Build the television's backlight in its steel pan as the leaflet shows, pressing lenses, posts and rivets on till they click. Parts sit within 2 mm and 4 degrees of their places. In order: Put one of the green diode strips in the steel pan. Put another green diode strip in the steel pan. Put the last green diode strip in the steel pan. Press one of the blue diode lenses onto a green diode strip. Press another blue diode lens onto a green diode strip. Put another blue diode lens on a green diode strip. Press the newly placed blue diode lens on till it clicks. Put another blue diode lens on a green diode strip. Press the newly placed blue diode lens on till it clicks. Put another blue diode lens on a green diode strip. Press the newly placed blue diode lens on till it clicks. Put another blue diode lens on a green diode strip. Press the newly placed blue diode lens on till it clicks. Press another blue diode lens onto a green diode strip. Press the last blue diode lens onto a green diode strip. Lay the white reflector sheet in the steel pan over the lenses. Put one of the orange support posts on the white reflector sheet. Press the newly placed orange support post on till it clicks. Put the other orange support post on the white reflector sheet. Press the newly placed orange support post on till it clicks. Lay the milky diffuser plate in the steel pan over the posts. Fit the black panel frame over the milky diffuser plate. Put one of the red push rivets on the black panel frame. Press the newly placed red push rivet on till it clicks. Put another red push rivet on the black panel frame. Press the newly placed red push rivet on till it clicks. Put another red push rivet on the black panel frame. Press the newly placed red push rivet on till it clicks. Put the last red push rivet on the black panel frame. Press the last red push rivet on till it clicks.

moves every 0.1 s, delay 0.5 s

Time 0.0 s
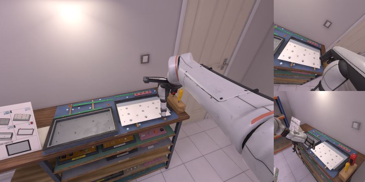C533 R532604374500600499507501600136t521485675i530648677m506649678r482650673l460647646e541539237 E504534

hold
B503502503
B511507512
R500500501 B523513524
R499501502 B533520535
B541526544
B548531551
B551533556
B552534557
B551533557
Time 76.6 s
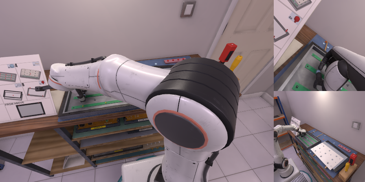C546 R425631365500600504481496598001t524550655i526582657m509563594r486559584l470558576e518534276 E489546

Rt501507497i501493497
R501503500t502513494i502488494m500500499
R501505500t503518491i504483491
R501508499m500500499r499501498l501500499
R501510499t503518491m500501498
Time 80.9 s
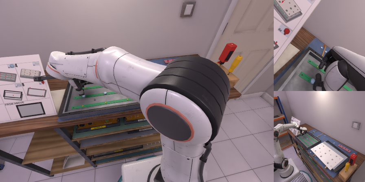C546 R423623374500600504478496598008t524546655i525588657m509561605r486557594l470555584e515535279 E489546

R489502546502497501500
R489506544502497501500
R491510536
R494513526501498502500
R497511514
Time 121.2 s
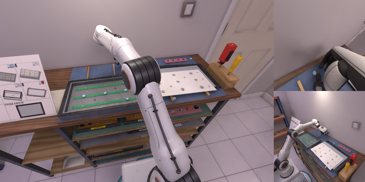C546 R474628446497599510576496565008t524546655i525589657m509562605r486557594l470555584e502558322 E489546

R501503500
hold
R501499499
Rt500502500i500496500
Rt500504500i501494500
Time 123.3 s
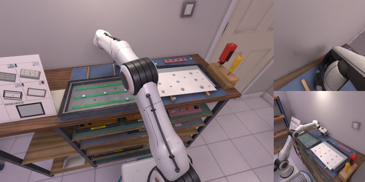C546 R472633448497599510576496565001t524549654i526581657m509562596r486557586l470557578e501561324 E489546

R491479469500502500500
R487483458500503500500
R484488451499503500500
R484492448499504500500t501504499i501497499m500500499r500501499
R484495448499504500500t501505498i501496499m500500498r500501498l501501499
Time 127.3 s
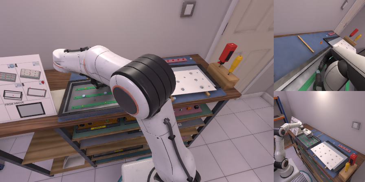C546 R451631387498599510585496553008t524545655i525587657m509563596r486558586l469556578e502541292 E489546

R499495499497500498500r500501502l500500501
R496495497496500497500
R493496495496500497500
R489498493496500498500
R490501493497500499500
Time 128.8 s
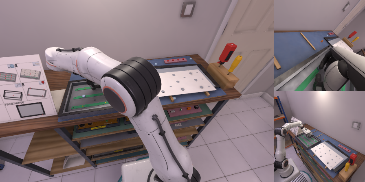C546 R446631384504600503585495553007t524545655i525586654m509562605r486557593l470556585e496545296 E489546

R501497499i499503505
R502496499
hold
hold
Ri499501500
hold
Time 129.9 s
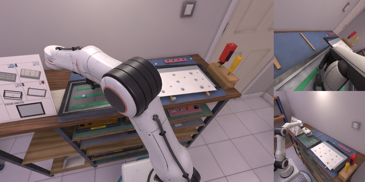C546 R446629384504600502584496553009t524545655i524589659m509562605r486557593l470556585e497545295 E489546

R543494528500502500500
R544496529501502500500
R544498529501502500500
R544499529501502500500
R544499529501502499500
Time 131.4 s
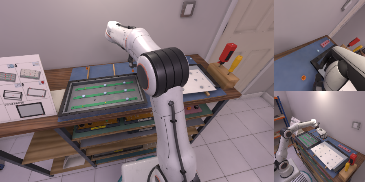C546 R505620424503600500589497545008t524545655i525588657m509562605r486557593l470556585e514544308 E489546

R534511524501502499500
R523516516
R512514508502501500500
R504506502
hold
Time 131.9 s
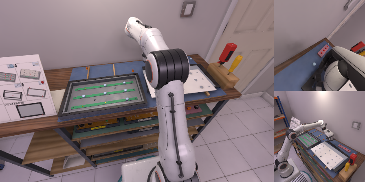C546 R528621440504600500591497542008t524545655i525588657m509562605r486557593l470556585e519550318 E489546

hold
hold
hold
R499500499
hold
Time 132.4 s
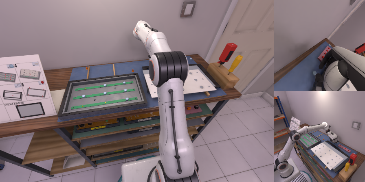C546 R537627446503600501592497540008t524545655i525588657m509562605r486557593l470556585e522555325 E489546

hold
hold
R499505501
R499511503
R499512502
R499509501
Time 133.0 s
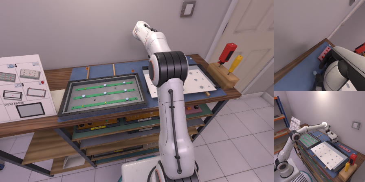C546 R537627446504600502592496540008t524545655i525588657m509562605r486557593l470556585e522555325 E489546

R500506500
R500504499
hold
hold
hold
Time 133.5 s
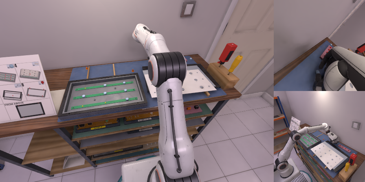C546 R536632447504600501592496540008t524545655i525588657m509562605r486557593l470556585e522556326 E489546

Rt500505500i501495500
hold
Ri501495500
Rt500503500i500495500
Rt500498499i500499499
Rt500501498i500497498m500500499r500500499l501500499
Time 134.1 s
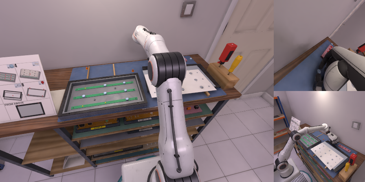C546 R536633447504600502592496540008t524545655i525588657m509562605r486557593l470556585e522557326 E489546

Rt500502498m500500496r500500496l501500496
Rt500503499i500496499m500499495
Rm500500495r500500496l500500496
Rt501503499m500500495r500501496l500501497
Rt501505499i501495498m500500496r500501496l501501497
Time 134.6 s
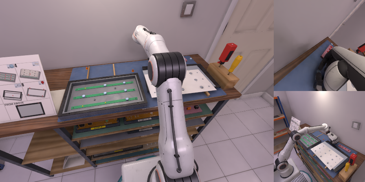C546 R536633447504600502592496540001t524549655i526582657m509562605r486557593l470556585e522557326 E489546

Rm500500496r500501496l501501497
Rt500506498i501494497m500500496r500501496l500501497
R501498500t500507497m500500496r499501496l500501497
R501495500m500501496l500501497
R498488496m500501497r499501497l500501497
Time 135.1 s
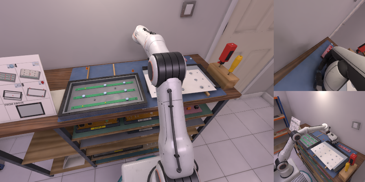C546 R536633447504600502592496540001t524549654i526581657m509562598r486557587l470556579e522557326 E489546

R494480491
R487476482m500501498r500502498l500501498
R477479471
R470485463
R467491459
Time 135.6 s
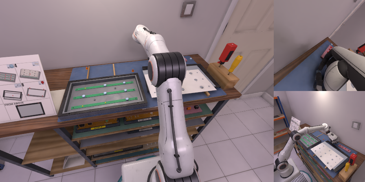C546 R536632447504600501592496540001t524550655i526581657m509562592r486558582l469558574e522557326 E489546

R467496458
R466498457
R467500457
R467500457
R467500457
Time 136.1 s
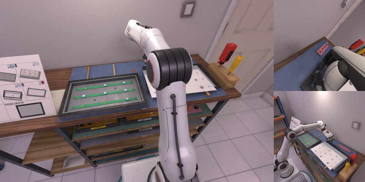C546 R525622434504600503592496540002t524550655i526581657m509564589r486560580l469559572e520548316 E489546

R466500457
R467500458
R467499458
R467499457
R466500457
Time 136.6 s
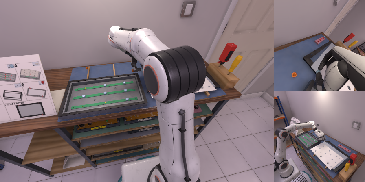C546 R506622411504600503592495540002t524550655i526581657m509564589r486560580l469559572e517540299 E489546

R466500457
R466500457
R467500457
R467501458498500501500
R467502459
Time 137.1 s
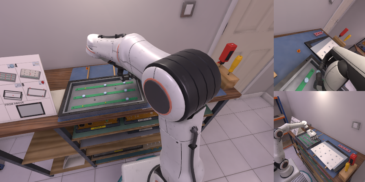C546 R488622388504600503592495540002t524550655i526581657m509564589r486560580l469559572e517536287 E489546

R467503459
R472506464
R479510473
R488509484
R495504494
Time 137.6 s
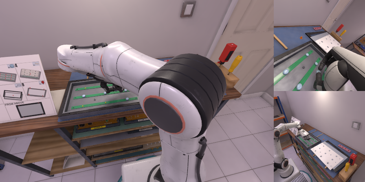C546 R471622368504600503592495540002t524550655i526581657m509564589r486560580l469559572e516535281 E489546

hold
R501500500
hold
R501502502
R500507506
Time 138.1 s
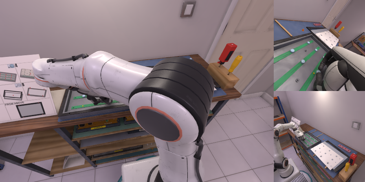C546 R458626351504600503592495540002t524550655i526581657m509564589r486560580l469559572e512535279 E489546

R500510506
R500509503
R501506501500500500500
R501504500
R501503499
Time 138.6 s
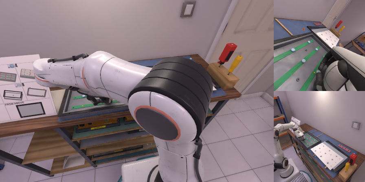C546 R458627352504600502592496540002t524550655i526581657m509564589r486560580l469559572e512535279 E489546

R501502499
R501502500
hold
hold
R501504500t501508497i502492496r500501500l501500501
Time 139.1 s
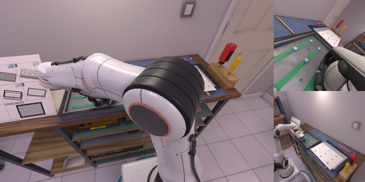C546 R457631353504600501592496540002t524550655i526581657m509564589r486560580l469559572e510536281 E489546

R501506499t502513494i503486493m500500502r500500501l501499501
R501508500t502518492i503482491m500500501r500501501
R501510500i503482491r499501500
R501512500m500500499l500501499
R501514500t502514495i503486494r500500499
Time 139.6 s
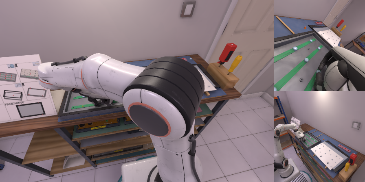C546 R457631353504600502592496540002t524550654i526582657m509564589r486560580l469559572e510536281 E489546

Rt501505498i501495498l501500500
Rt500499500i499500500m500500501r501500500l501499501
R501513500t500498501i499501501r500500501
Rt500497502i499502502
Rt500497502i499503502
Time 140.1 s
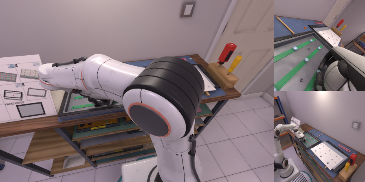C546 R457632353503600503592496540002t524550653i526582656m509564590r485561580l469559573e509536281 E489546

R501508499t500496502
R501506499t501496503i499504503
R501503499t501495504
R501500499t501495504i499505504
R501497499t501495504
R501496499t500495503i499504503
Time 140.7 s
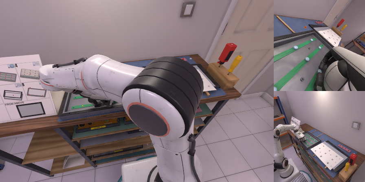C546 R457633353503600502592496540003t523549651i526583654m509564591r486561581l469559573e509536281 E489546

R502496500
R502496500t499500500i500499500
Rt500503499i500499499m500499506r500499502l500500503
Ri500499498m500498510r500495505l500499505
Rt500502499i500500499m500498510r500496506
Rm500500503r500497506l502497505
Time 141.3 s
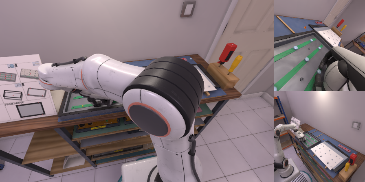C546 R457632353504600501592496540011t525544656i525588658m509564591r486561581l469559573e510536281 E489546

Rm500500503r500502506l501498505
R501500500m500500503r500501505l501498504
R502500500m500500503r500501504
Rm500501503l500500502
hold
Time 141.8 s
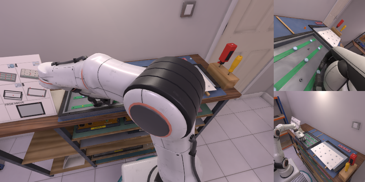C546 R457631353504600501592496540008t524545655i525588657m509561600r486557586l469558578e510536281 E489546

hold
R508488505500499500500l501500501
R517477512500498500500
R529478520500497500500
R537486526500496500500
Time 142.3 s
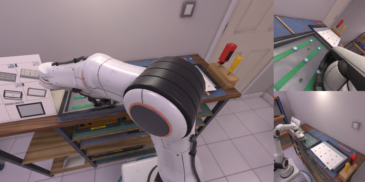C546 R458631353504600501592496540008t524546655i525588657m509561603r486557593l470555583e510536280 E489546

R541492530500496500500
R543495531501496500500
R543498531501495499500
R543499530501495499500
R543499530501496499500
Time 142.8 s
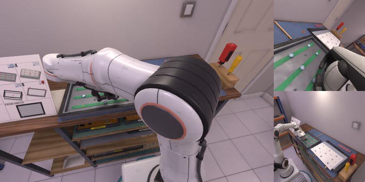C546 R465624358504600501590496543008t524545655i525588657m509562605r486557593l470555585e515535279 E489546

R543499531502496499500
R543499531502496499500
R542499530502496499500
R543499531502495500500
R543500531501495500500
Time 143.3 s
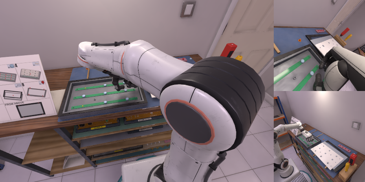C546 R487622375503600500586497551008t524545655i525588657m509562605r486557593l470555585e524533276 E489546

R543499531501496499500
R543499531502496499500
R543499531502495499500
R542500530502495499500
R542499531502496499500
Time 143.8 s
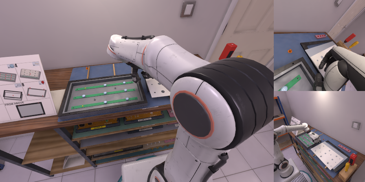C546 R510621392503600501581497558008t524546655i525588657m509562605r486557593l470555585e527533276 E489546

R542499531502496499500
R543499531502495499500
R543499531501495500500
R543499531501496500500
R542499531502496499500
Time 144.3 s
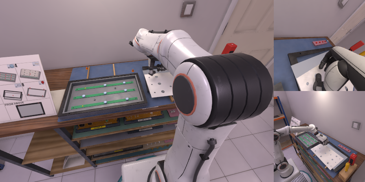C546 R533621409503600501576497565008t524546655i525588657m509562605r486557593l470555585e528534283 E489546

R542499531502495499500
R543499531502495499500
R543499532502496499500
R542499532502496500500
R542499531502495500500
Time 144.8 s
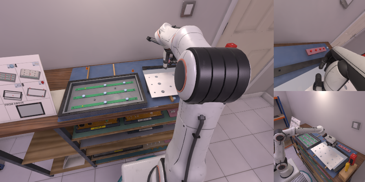C546 R557621425502600501570498572008t524546655i525588657m509562605r486557593l470555585e532537296 E489546

R543499531502495499500
R542500531502496499500
R541502531502496500500
R538504528502496500500
R535506526501496499500
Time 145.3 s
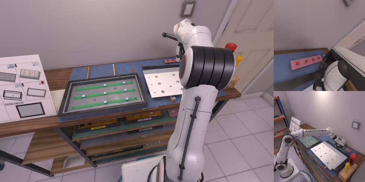C546 R580621443502600501563497577008t524546655i525588657m509562605r486557593l470555585e540545311 E489546

R527510521501497499500
R520515516502498500500
R511512509502499500500
R503505504
hold
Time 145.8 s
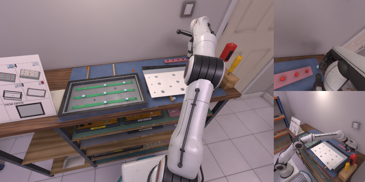C546 R602622459502600502556497583008t524546655i525588657m509562605r486557593l470555585e553562329 E489546

hold
hold
hold
hold
R498498499
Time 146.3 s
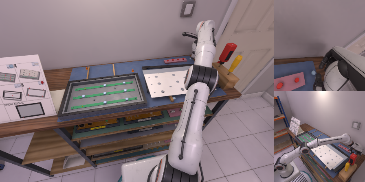C546 R612628466502600503553497585008t524546655i525588657m509562605r486557593l470555585e559576337 E489546

hold
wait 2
R496505500
R493511501
R493512501
R497508500
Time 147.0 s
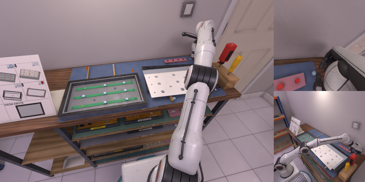C546 R611627466502600503553496585008t524546655i525588657m509562605r486557593l470555585e559576337 E489546

R499504499
R500502499
hold
hold
R499499498t500503500i500497500
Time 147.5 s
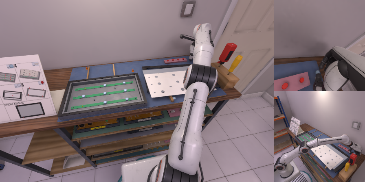C546 R609632467502600503553496585008t524546655i525588657m509562605r486557593l470555585e558575337 E489546

Rt500505500i500495500
hold
Rt500503500i501495500
Rt500502500i501495500
Rt500498500i500498500
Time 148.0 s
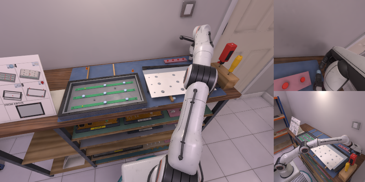C546 R609633467502600503553496585008t524546655i525588657m509562605r486557593l470555585e558575337 E489546

Rt500500499i500498498l500500499
Rt501503498i501496497m500500496r500500497l500501497
Rt501506497i501495497r500500496l501500496
Rm500500495r500500496l501501496
Ri501494497m500500495r500500496l501501496
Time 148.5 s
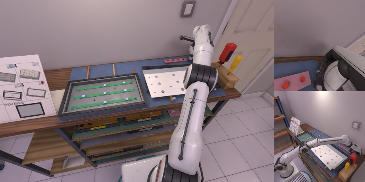C546 R609633467502600503553496585001t524550655i526582658m509562605r486557593l470555585e558574337 E489546

Rr499500496l501501496
Rm500500496r499501496
Rm500500496r500501496l500501497
hold
R500497499m500500496r500501496l500501497
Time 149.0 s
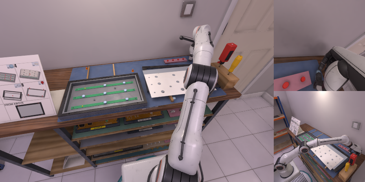C546 R609633467502600503553496585001t524549655i526581657m509562600r486557589l470556580e558574337 E489546

R500494499m500500496l500501497
R497488497
R491480494t501507497m500502498r499502498l500501498
R481476487500501500500
R469478478500502500500
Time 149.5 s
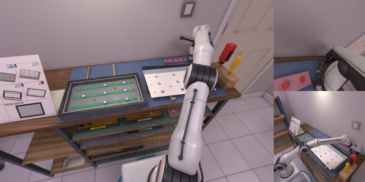C546 R609633467502600503553496585001t524549655i526581656m509562594r486558583l470558575e558574337 E489546

R459484472500503500500
R455490470500503500500
R455496469499503500500
R455498468499503500500
R455499469498503500500
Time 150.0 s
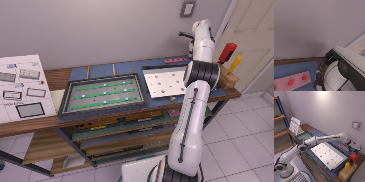C546 R604625463502600504554496584002t524549655i526581657m509564589r486560580l469559572e555569334 E489546

R455500469498503501500
R455500469499503501500
R455500469499503500500
R455500470498503500500
R455500470498503501500
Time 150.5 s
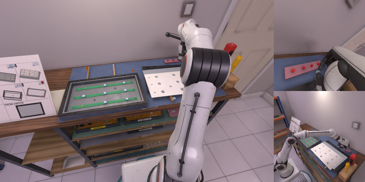C546 R580621447503600505559494581002t524549655i526581657m509564589r486560580l469559572e542548315 E489546

R455500469498503501500
R455500469498503501500
R455500470499503501500
R455499469499504501500
R455499469498503501500
